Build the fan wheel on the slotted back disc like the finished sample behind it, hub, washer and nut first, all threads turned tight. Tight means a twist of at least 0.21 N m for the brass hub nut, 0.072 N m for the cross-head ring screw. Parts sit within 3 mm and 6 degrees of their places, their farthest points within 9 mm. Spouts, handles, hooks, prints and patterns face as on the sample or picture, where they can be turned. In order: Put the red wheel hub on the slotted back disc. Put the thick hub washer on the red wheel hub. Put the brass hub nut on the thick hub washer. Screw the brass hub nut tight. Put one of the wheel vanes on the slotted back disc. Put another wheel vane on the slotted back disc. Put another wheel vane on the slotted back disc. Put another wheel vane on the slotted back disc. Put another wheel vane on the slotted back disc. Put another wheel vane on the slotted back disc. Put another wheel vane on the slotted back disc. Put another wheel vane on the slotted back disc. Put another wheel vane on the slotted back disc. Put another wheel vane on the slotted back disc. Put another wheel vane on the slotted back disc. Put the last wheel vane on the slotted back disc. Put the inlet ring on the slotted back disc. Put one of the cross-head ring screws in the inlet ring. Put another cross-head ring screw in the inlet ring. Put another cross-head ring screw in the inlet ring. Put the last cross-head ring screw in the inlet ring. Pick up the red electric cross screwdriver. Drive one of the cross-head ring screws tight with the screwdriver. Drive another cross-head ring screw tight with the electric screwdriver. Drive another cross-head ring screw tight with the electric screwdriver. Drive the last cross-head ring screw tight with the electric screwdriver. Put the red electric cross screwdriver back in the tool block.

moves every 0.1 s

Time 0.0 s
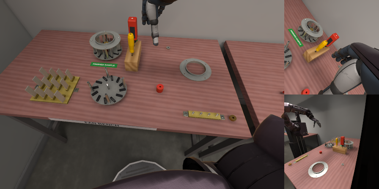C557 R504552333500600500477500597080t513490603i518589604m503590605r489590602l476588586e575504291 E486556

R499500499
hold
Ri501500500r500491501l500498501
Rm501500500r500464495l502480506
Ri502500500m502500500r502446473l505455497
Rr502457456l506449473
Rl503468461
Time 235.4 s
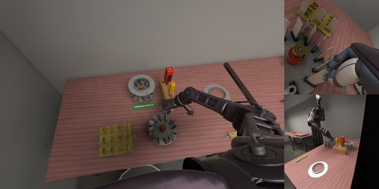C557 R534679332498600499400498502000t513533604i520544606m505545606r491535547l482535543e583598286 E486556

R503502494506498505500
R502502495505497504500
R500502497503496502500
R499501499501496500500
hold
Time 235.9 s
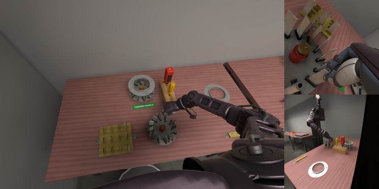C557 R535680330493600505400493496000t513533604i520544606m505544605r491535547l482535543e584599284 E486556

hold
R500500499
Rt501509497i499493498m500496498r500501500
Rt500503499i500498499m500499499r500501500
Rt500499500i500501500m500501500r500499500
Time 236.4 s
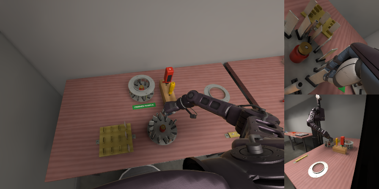C557 R535680330493600505400493496000t513533605i520544606m505544605r491536547l482535543e584599284 E486556

Rt500497500i500506501m500503500r500499500
Rt500497499i500506500m500505500
Rt500498500i500507501
Ri500505499
Rr500499503l500499503
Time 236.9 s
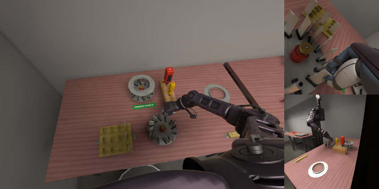C557 R535680330493600505400493496007t512529605i519548607m505549605r492535547l482535543e584599284 E486556

Rl501498503
Ri500501499r500499506l500499505
R500499500l500499503
R500493500
R499484499t500496500i500504500m500505500r500500502l500500501
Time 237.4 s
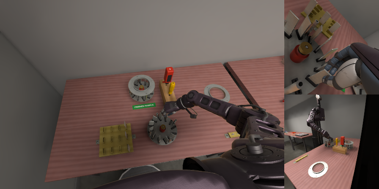C557 R535679330493600505400493496008t513528605i519550605m505549605r492534553l482533548e585599284 E486556

R497471499r500500502l501500501
R493463498l501500501
R479469496499499500500l501500501
R464483492499498499500l500500501
R450495491499498498500l500500501
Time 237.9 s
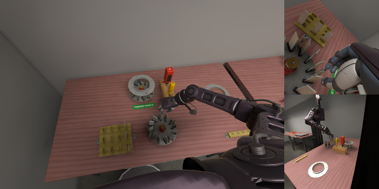C557 R528667329494600504400494495016t512525605i519554605m505554605r492534555l482533549e588593285 E486556

R444501490499497498500e478510517
R442503489498497498500
R443503489499497498500
R442503488499497498500
R442503488499497499500
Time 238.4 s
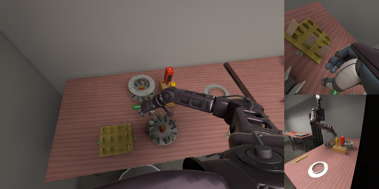C557 R502668324497600502401498490017t512525605i519554605m505554605r492534555l482533550e575599293 E486556

R442503489499497498500
R443504489499497498500
R449511490
R459519491500498499500
R475522494500499499500
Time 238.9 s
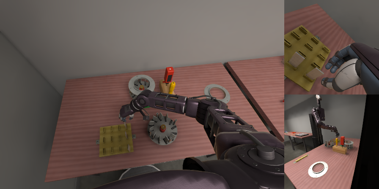C557 R477672319500600500401500486017t512525605i519554605m505554605r492534555l482533550e556606298 E486556

R489520497
R498512499
hold
hold
R499500499
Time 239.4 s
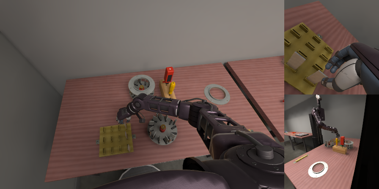C557 R474678319500600500401500486017t512525605i519554605m505554605r492534555l482533550e551609297 E486556

hold
hold
Re499505494
Re498510488
Re497513485
hold
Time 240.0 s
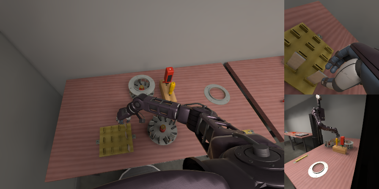C557 R474678319500600500401500486017t512525605i519554605m505554605r492534555l482533550e550612293 E486556

hold
hold
R498504499
R497509499t500503500i500497500m500496500
R497512498t500506499i500499500m500498500
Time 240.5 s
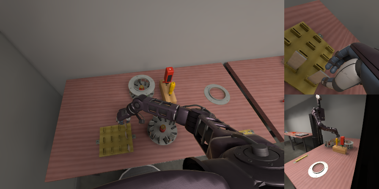C557 R474680319500600500401500485014t513526605i519552605m505553605r492534555l482533550e549613292 E486556

R498512499t500503500i500497500m500497500
R499508499t501506499m500498499
Rt500499500i501500500m500499500
Ri501500500
Rt500503500i500496500m500496500
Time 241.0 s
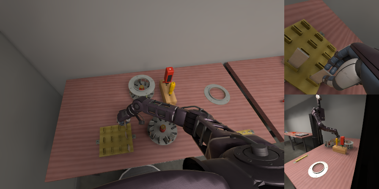C557 R474683319500600500401500486009t513529604i520551605m505551605r492534555l482533550e547614291 E486556

R499500499t500504500m500495500
Ri500495500m500495500
Rt500504500i500495500m500495500
R499498499t500503500i500495500m500495500
R499491499t500503499i499499499m500499499
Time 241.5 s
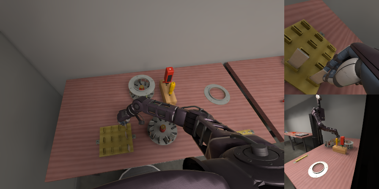C557 R474682319500600500401500486000t513532605i520545606m505545606r492534555l482533550e547614291 E486556

R499481500t501509496i499497498m500497497r500500499l500500499
R499464500t502515494i498496497m499495496r500500497l501500498
R499450500i499494498
R499439499m499494497l501500498
R501437499t501512495i499493497r500500498l500500498
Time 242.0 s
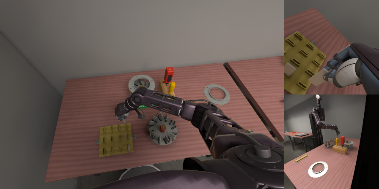C557 R474662319500600501401500486000t513534604i520546605m505545605r492534552l483533547e554609295 E486556

R510441501499502500500r500500498
R522448503498505500500r500500498l500500498
R539466505497510499500
R552483507496515499500i498494498r500500498l500501498
R561495508495518499500
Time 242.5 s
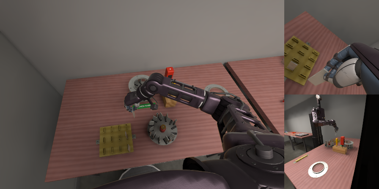C557 R490644321501600497400501501000t513534604i520546605m505545605r492533550l482533545e570600296 E486556

R562499508495519499500
R562500509495520498500i499493497r500501499l500501499
R560500509495519498500
R561500509495519498500
R561501509495519499500
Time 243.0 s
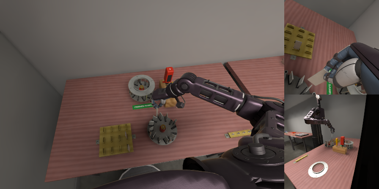C557 R520644325500599488405504532000t513534604i520545605m504545605r492534548l482534543e591590285 E486556

R561504508495520499500r500501499l500501499
R556510508495518498500
R543521506497512498500
R527532504498506499500
R511540501r499501499
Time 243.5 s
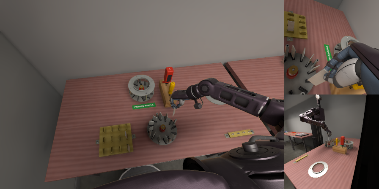C557 R541653328498598482415508551000t513534604i520545605m504545605r492535547l482535543e600583277 E486556

R503542500
R499543499
R499543499
R499536499
R499527500
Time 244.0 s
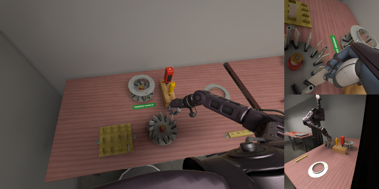C557 R542672328498598482414508551000t513534604i520545605m504545605r491536547l482535542e593594277 E486556

R499514500
hold
R499500499
hold
hold
R499501500
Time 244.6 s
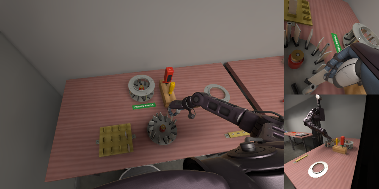C557 R542675328498598482415508551000t513534604i520545605m504545605r491536547l482535542e592596277 E486556

R498503500500499500500
R497505500500498501500
R497504500500497501500
R498503500
R499502500
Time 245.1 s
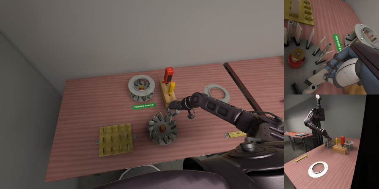C557 R541677328498598482413507549000t513534604i520545605m504545605r491536547l482535542e590598277 E486556

R499502499
R499502499
R499502500
R500502501
R501501501501501501500
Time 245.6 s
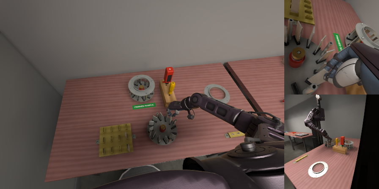C557 R541678328498598482413507549000t513534604i520545605m504545605r491536547l482535542e589599277 E486556

R501501500503501502500
R501501496506501502500
R501501493509500502500
R501501492510500502500t500512495
R501501492509499502500
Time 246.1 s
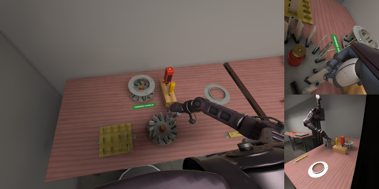C557 R542679327495600493413499550000t513534604i520545605m504545605r491536547l482535542e592599273 E486556

R500502493509498502500
R500503493509498501500
R499503495506497501500
R498502497503496500500
R498501499500496500500
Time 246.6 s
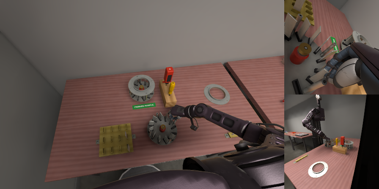C557 R543680325493600504411492546000t512534604i520545605m504545605r491536547l482535542e593599268 E486556

hold
hold
R499501499500500500500
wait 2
Rt501510496m500496498
Rt500506498i499496499m500497499
Rt500502500i500499500m500499500
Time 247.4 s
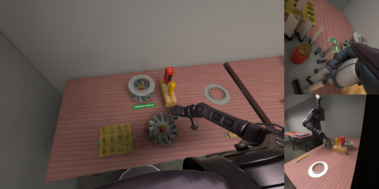C557 R542680325492600503411492544000t512534604i520546605m505545605r491536547l482535542e593600269 E486556

Rt500499500i500501500m500501500
Rt500498500i500502500m500502500
hold
hold
Rt500497500
R500500500i500500499
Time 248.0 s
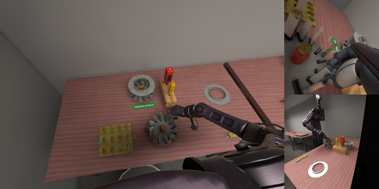C557 R542680325492600503411492544001t512534603i520548605m505547605r491536547l482535542e593600268 E486556

R500500501t500496501
hold
R500499501t500491501i500505500m500506500r500499501l500500501
R500492501t501489501l501498502e505492504
R499482500t501487501r500499505l500499503
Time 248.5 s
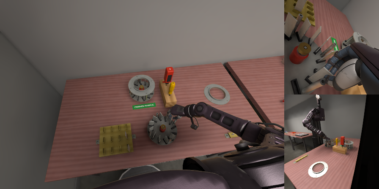C557 R543679326492600503410492544010t511529603i520552605m505551605r491535548l482535543e593599269 E486556

R496469498t502489501m501503500r500499504l501498505
R490461496500499500500t502492501
R474470491501494499500t500501500r500498503l500500503
R457486485502489498500t499505500i500501500r500499503l500500501
R444497481502486498500r500500502l500500501
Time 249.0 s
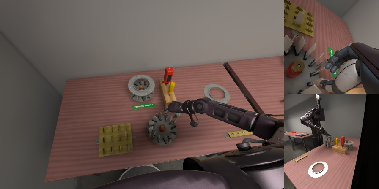C557 R534667323494600504408493538020t513521604i520553605m506554605r491533553l482533548e597592272 E486556

R439501480503484498500
R439503479503484498500t500502500r500501501l500500501
R440503479503484497500
R440502479502484497500r500500501l501500501
R440503479502484497500
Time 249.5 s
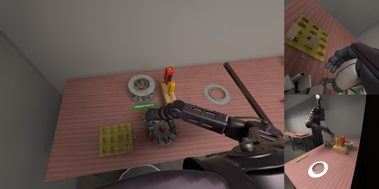C557 R506668313497600507401496512017t512525604i520554605m506554605r491534555l482533550e584605276 E486556

R439503479502484498500
R441504480503485498500
R446510481503486498500
R454517484502489498500
R470522489501493499500
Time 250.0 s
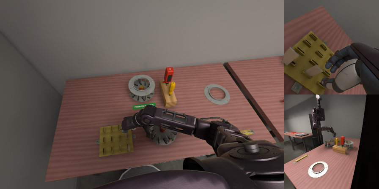C557 R480672304499599510401500488017t512525604i520554605m506554605r491534555l482533550e563616281 E486556

R486521494
R497514498
hold
hold
hold
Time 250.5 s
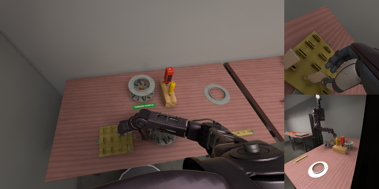C557 R477678303498599510401500485017t512525604i520554605m506554605r491534555l482533550e559618281 E486556

hold
R498505499
R497510499t500503500i500497500m500496500
R497513499t500504499i499500500m500498499
R498512500t500503500i499497500m500497500
R499508499t500503499i499499500
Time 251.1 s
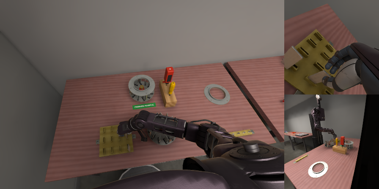C557 R476682303498599510401500486012t513528604i520553605m506552605r491534555l482533550e557619280 E486556

Rt501507498i500497499m500497499r500501498l500500498
Rt500501500i500501500m500499500r500501500l500499500
Rt500504499i500498500m500498499r500500499l500500499
Rt499500502i500498501m500497501r500500501l500500501
hold
